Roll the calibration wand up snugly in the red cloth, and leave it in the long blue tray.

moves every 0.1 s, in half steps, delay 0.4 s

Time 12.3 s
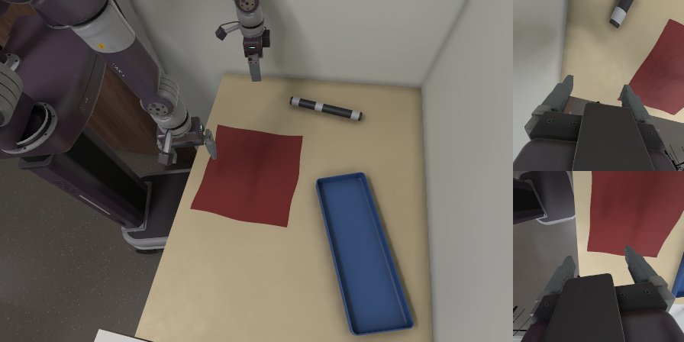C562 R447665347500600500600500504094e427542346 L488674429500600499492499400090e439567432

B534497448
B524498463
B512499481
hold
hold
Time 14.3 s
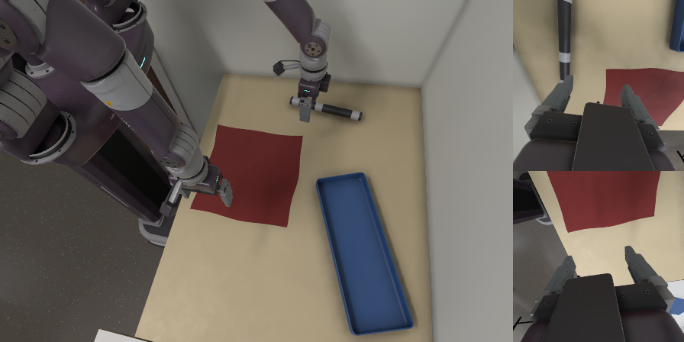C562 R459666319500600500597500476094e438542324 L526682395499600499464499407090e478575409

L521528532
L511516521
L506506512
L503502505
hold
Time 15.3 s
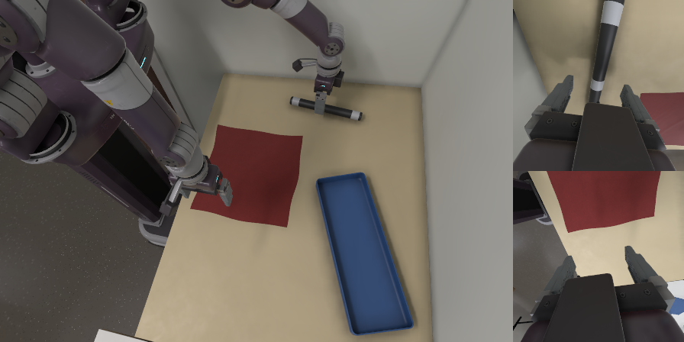C562 R459666319500600500597500476094e438542324 L538698413500600500462500407090e483598420

L492528502
L494530501
L496528502
L498526501
L497524499
L497514499
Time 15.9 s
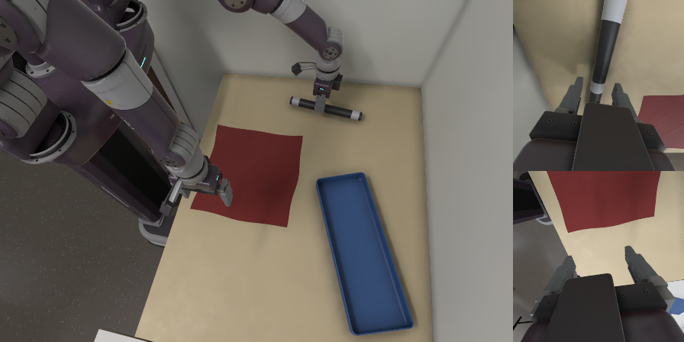C562 R459666319500600500597500476094e438542324 L537702413500600500462500407056e483602420

hold
L498498501
hold
R498498501500500500460 L497498499500500500466
R498498501500500500460
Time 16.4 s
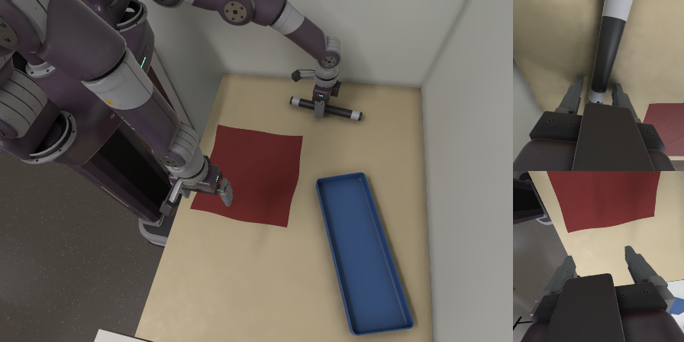C562 R459666319500600500597500476094e438542324 L537708413500600500462500407056e481610420

R497498499500500500460
L496498502
hold
L496498502500500500492
hold
hold
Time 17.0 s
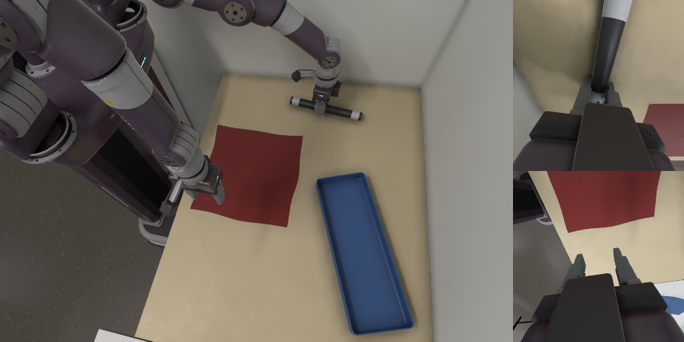C562 R459665319500600500597500476052e438542324 L537708413500600500462500407028e481610420

R496500502 L497492499
R488510506 L497464499
R478520509 L497432499
R473522509 L491418496
R471522510 L478422489500504500500
R472522512 L456444471500524500500
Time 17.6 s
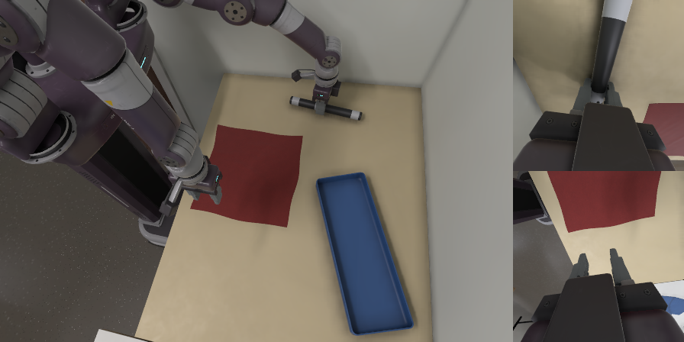C562 R458666319500600500597500476042e438542324 L537708413500600500462500407028e481610420

R472524512 L431472452501542502500
R473524509499498498500 L416490442501550502500
R474522511 L412498437501550502500
R472522512 L409502436500550500500
R472522512 L410502438500550500500
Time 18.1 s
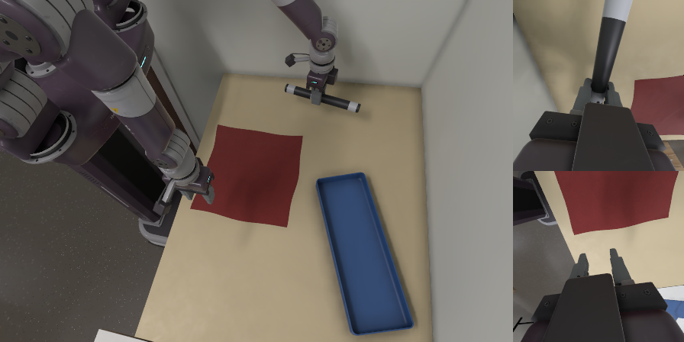C562 R452672322500600500597501476042e440546324 L531691409501600500451500413028e482586418

R472522512 L410502438501550502500
R472524512 L410502438499550503500
R474524511 L413502439498550501500
R474522511 L413502439498550501500
R476522510500498500500 L410502438500550500500
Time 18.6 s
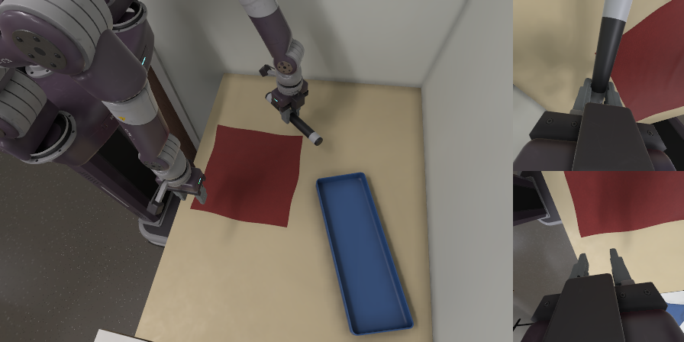C562 R445679325500600500597500477042e443552325 L508691392501600500417501444028e475574405

R479524511 L410502438500550500500
R482524509 L412504437498550501500
R486522507 L416508440499548503500
R491522505 L432520454499538503500
R493522504 L452536468498526501500
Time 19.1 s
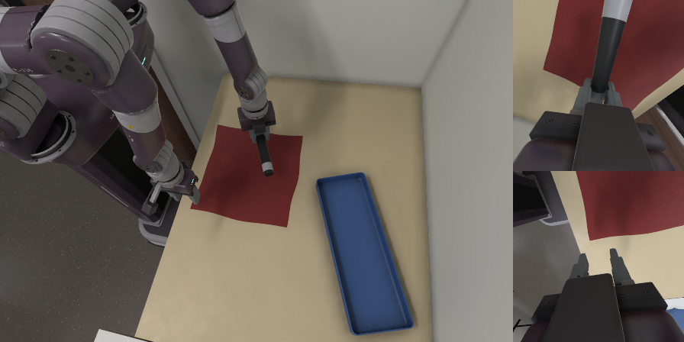C562 R439686327500600500598500478042e446559326 L485692375501600500401501487028e465570390

R496522502 L476548483
R499524503 L493554495500504500500
R499520503 L498542501
R496516502 L498526501
R496510502 L498514501
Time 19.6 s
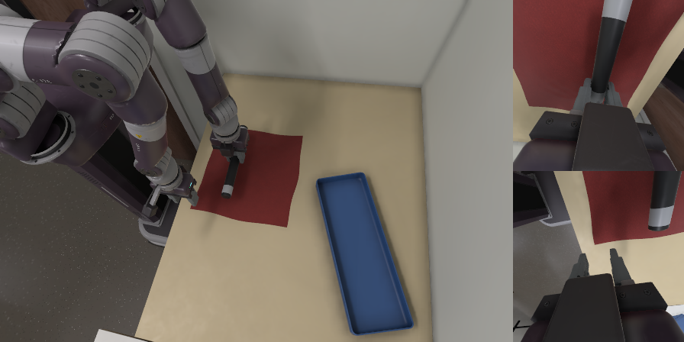C562 R436693328500600500598500478042e448567327 L467699363500600500402500521028e454573377

R498506501 L498506501
hold
R498500501 L498500501
hold
hold
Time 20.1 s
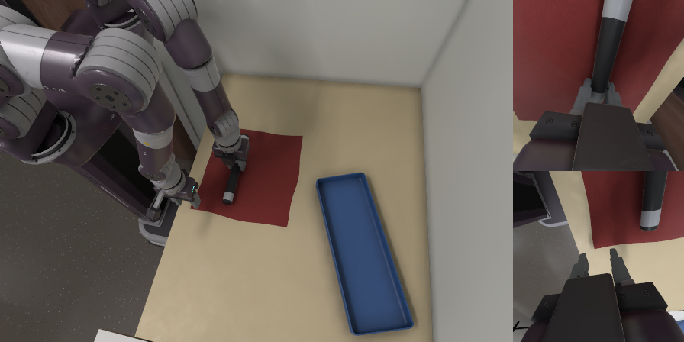C562 R436698329500600500598500478042e450572327 L467708362500600501402500522028e455582375

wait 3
R502500504
hold
R499498503
hold
hold
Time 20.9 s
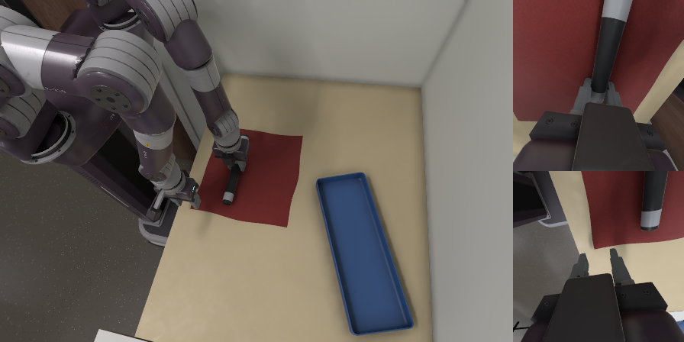C562 R436698328500600500598500478042e450573327 L467708362500600500402500522028e455583375

L499500503500500500514
hold
hold
hold
hold
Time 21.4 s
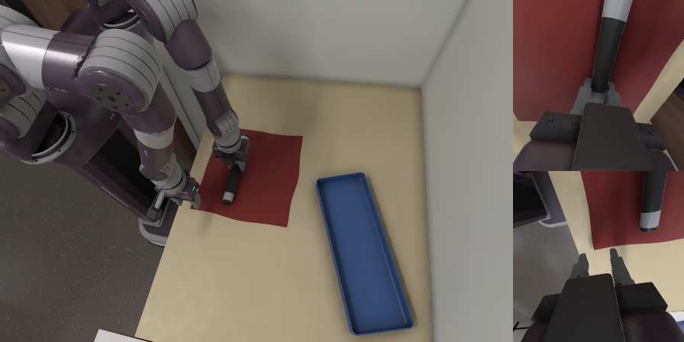C562 R436698329500600500598500478042e450573327 L467708362500600500402500522028e455583375

hold
L498494501
L498470501
L496446505499500498500
L487446522
R497500504 L474462547
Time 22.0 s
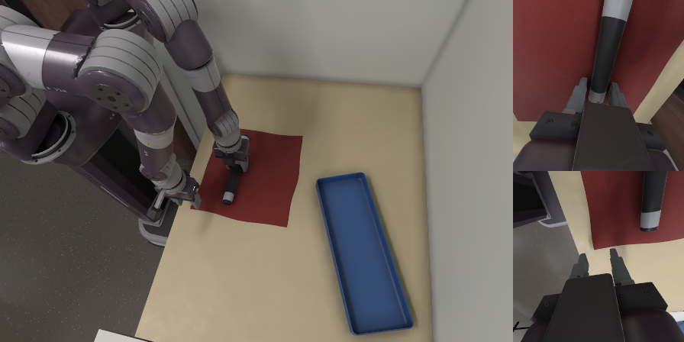C562 R436698329500600500598500478042e450573327 L467708362500600500402500522042e455583375

R502504513 L462480571
R505508522 L453494589
R506510529 L451500592
R504510529 L454504586
R505512527 L463516568
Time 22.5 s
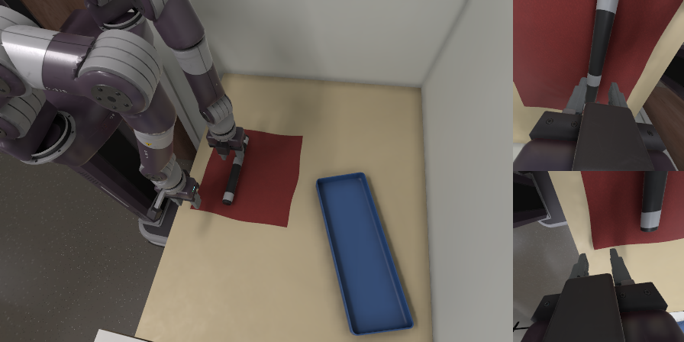C562 R436699329500600500598500478042e450573327 L465698367501600500402501522042e453572378

R505514522 L473530545
R504520516 L487542522
R502524508 L495544507
R499518503 L498532501
R498512501 L498518501
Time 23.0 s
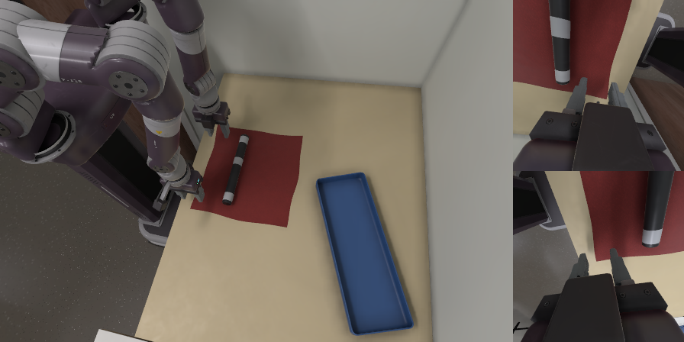C562 R438702336500600500598500478042e452576336 L453699389500600499402500522042e456572386

R496508502 L498508501
R496504502 L498504501
R498502501
R500500500
hold
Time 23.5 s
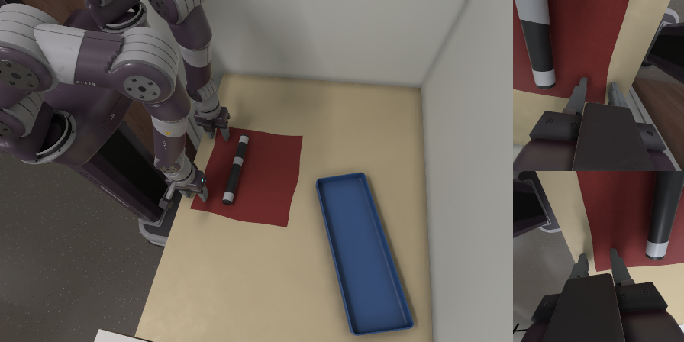C562 R438707338500600500598500478042e453582338 L451708392500600500402500522042e458582386

hold
R498500501
R498502501
hold
R498500501
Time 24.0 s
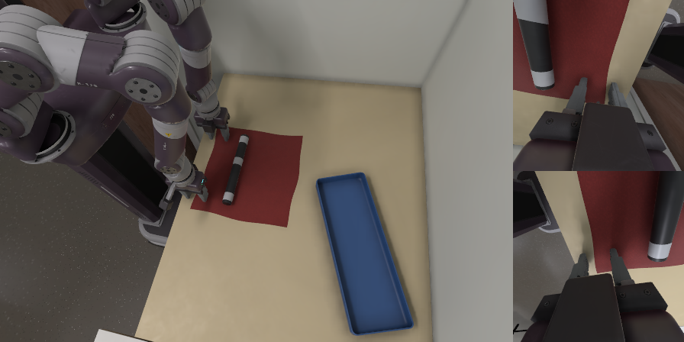C562 R438708338500600500598500478042e453583338 L451709392500600500402501522042e458582386

hold
hold
R498500501
R498502501
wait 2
R498502501500500500460 L500502500500500500460
R498502501500500500460 L500502500500500500460
R497502499501500502473 L498502501501500502490
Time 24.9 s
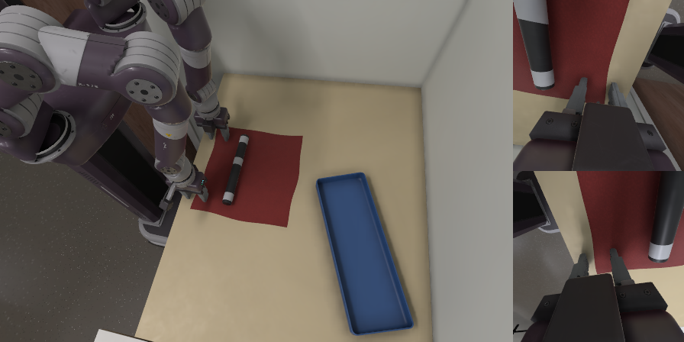C562 R438708338500600500598500478042e453583339 L451709392501600500402501522042e458582386

L496502502501500502495
R498502501
hold
hold
hold
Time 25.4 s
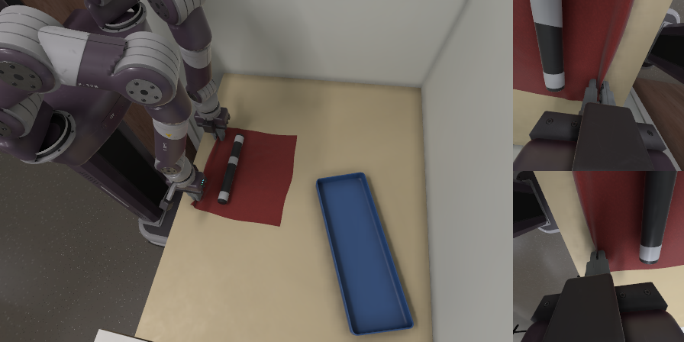C562 R438708338500600500598500478002e453583338 L451709392500600500402500522017e458582386

hold
hold
hold
hold
hold
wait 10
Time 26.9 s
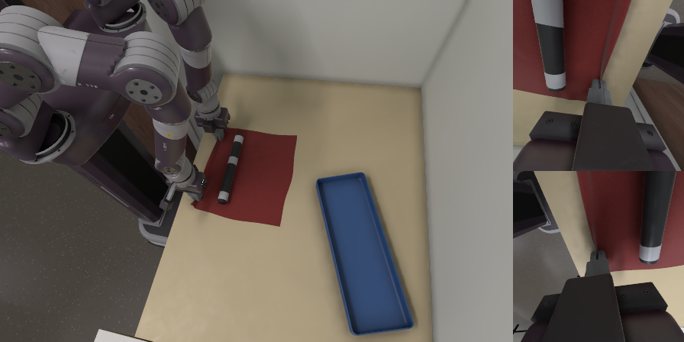C562 R438708338500600500598500478002e453583338 L451709392500600500402500522002e458582386

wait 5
R506486499 L504488500
R514470497 L511474499
R524460494 L516466496
R532458493 L521464496
R545462491 L529462494
R550468488 L536464491
R556476487 L542472490
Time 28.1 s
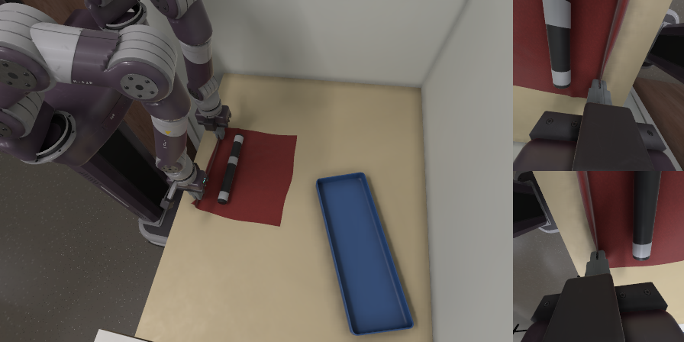C562 R440704337500600500598500478002e453580338 L453705391500600500402500522002e458579387

R556486487 L546482490
R554498488 L546492490
R548510489 L542502490e520508503
R540516491 L537510493e521516501
R530522494 L534514492e520518499
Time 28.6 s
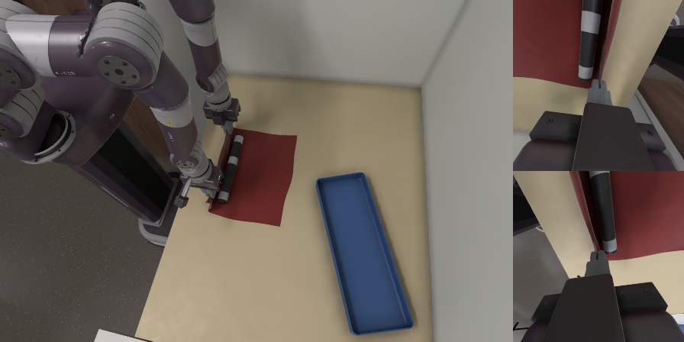C562 R454696334500600500598500478002e452569335 L463697389500600500402500522002e460570390

R519526497 L524518494
R511526499 L516518496
R504526498 L506520499
R500526500 L502520499
R500516500 L500512500
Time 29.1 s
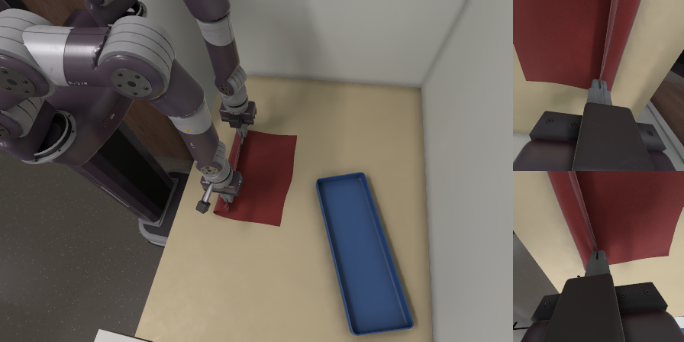C562 R465700332500600500598500478002e455573333 L474699387500600500402500522002e465572392

Re489508501
Re487502502 L498500501
Re489502501
Re489504501
Re489504501
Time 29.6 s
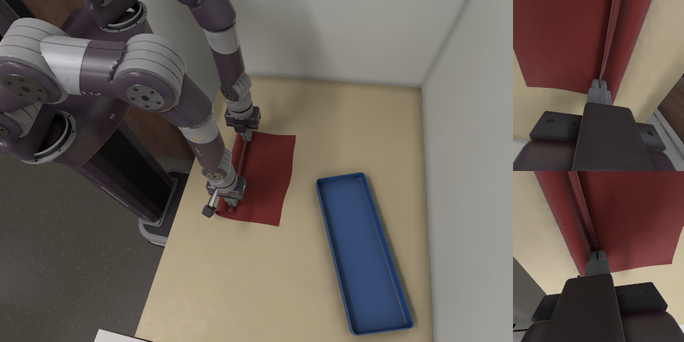C562 R466706332500600500598500478002e456580333 L475704386500600500402500522002e466577391

Re489504501
Re489504501
R498498501500500500514 L498498501500500500514
hold
hold
hold
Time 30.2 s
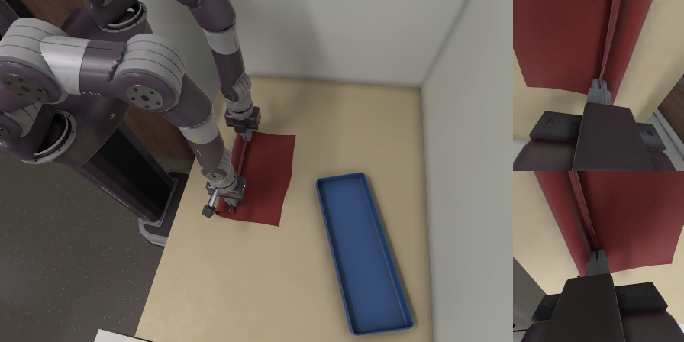C562 R466706332500600500598500478002e456580333 L475704386500600500402500522002e466577391

R500496500 L498496501
R502478499500500509500 L502482499
R506456499501500520500 L504468500
R507446501501500524500 L502460504
R504450507501504524500 L497462508
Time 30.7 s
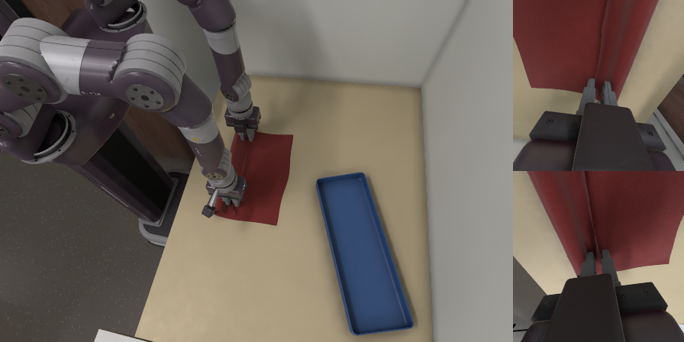C562 R466706332500600500598500478016e456580333 L475704386500600500402500522016e466577391

R495464530498524519500 L488466520
R484480553495546512500 L475470535
R478490567493554508500 L465474549
R475494571492556506500 L457476558
R475496571492556506500 L455474561
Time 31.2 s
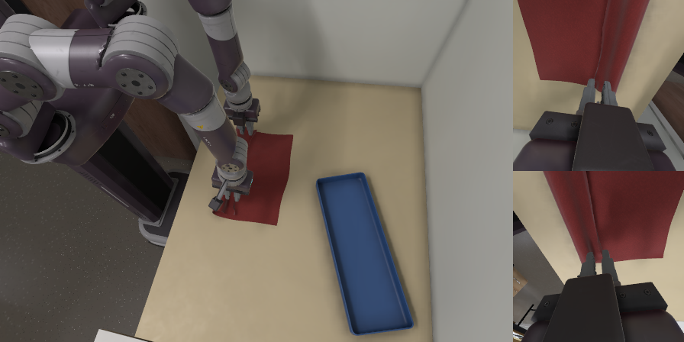C562 R468695333483599501595517474016e456573333 L476695387500600500402500522016e465570393

R477498570492556506500 L454474559
R480498562494550505500 L459478552
R483496551496542506500 L465482542
R488496538497530504500 L475486531
R491498522499518503500 L485492519
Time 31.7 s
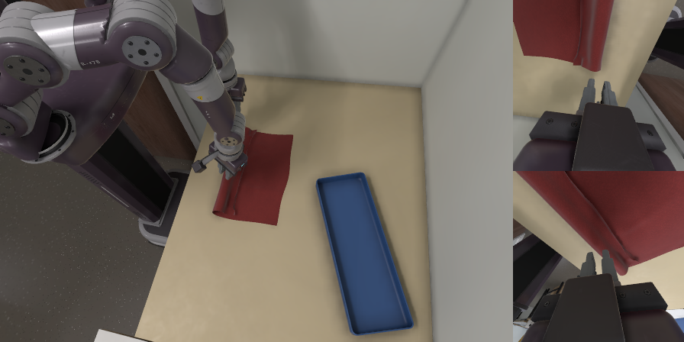C562 R462693351477597504569519430016e455571345 L465688401500600499402500522016e464561401

R495500512499510503500 L489496510
R496498506500506500500 L494496505
R496498502 L496498502
hold
hold
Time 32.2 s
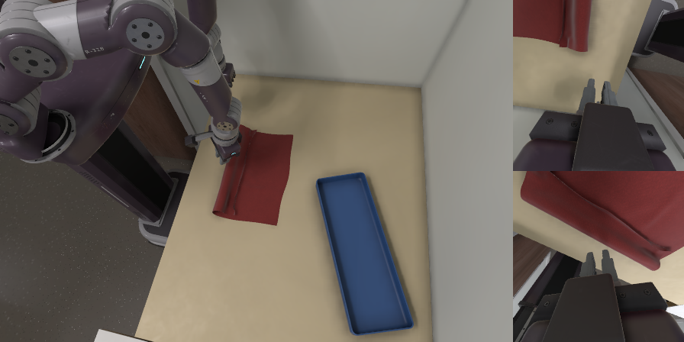C562 R459693362475597507545518412016e454571353 L459684410500600500402500522016e463557408

hold
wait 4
R512510494500500500527 L497498499500500500526
R523520493
R515522495
R502518499500500500500
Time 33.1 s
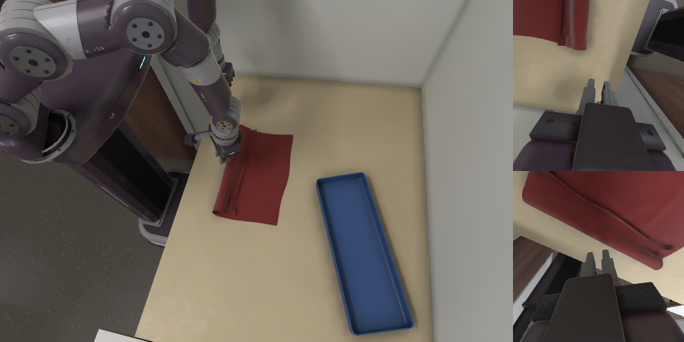C562 R459693362476597508543518412016e454571353 L458684411500600500402500522016e463557409

R494514501
R492512502
R494512501
R497510499
R497504499
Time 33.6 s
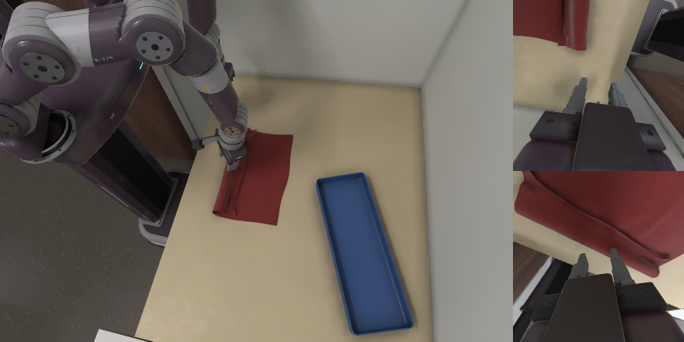C562 R462697361475597508543518412043e456576352 L458684410500600500402500522042e463557409

hold
hold
R512506496
R526512494
R533514490
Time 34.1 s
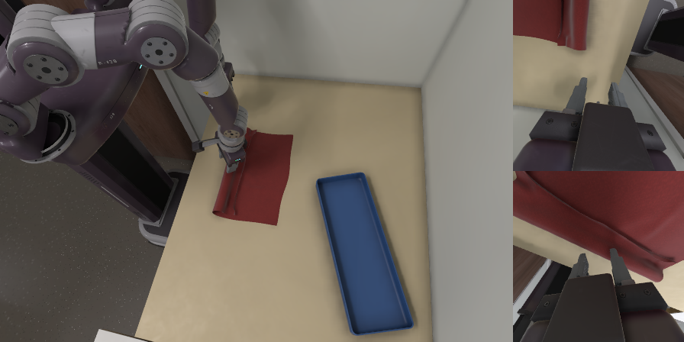C562 R461700361475597507543518412043e456578353 L458684411500600500402500522042e463557409

R533514490
R531512491
R531514491
R531512491
R533512490
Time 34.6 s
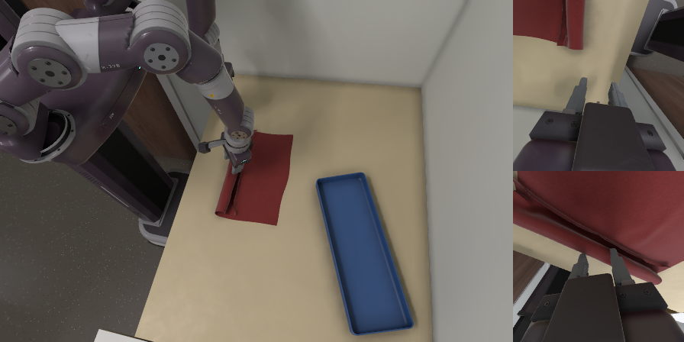C562 R466701360475597507543517412043e457581352 L458684411500600500402500522042e463557409

R533512490
R531508491
R523498493
R507484496
R484472504
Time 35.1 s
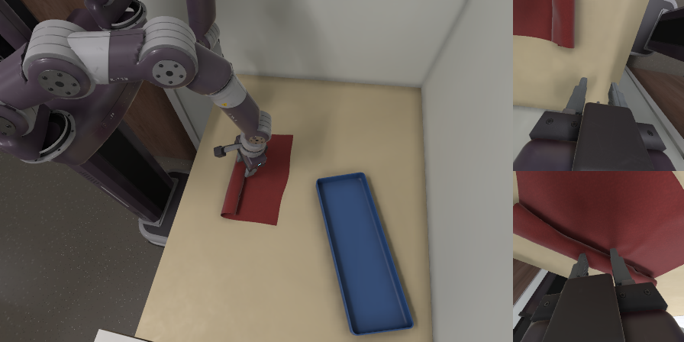C562 R476703358474596508543519412043e459586349 L458684411500600500402500522042e463557409

R462470508
R447482511
R447496511
R465506506
R486512503
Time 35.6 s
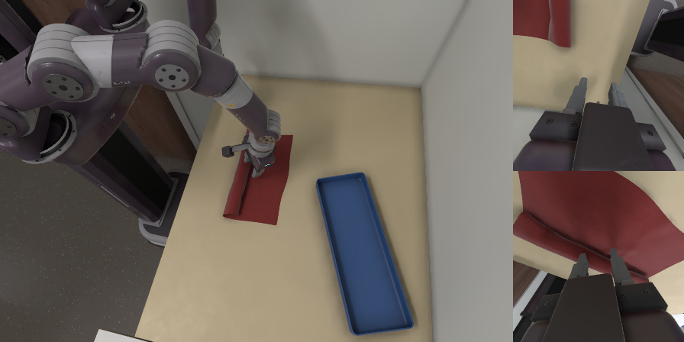C562 R480700357475596508543518412043e459584348 L458684410500600500402500522042e463557409

R494512501
R496510500
hold
hold
hold
